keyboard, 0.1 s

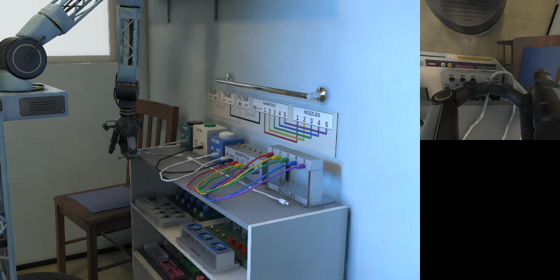R -337 484 1931, -6 99 10, -51 -12 85, 0, tips 0 -13 158, 30 102 174, 0 6 160, -30 96 176. Camera 491, 0 21 98, 100 0 0

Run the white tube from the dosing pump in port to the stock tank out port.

> a3 f1 w4 q1
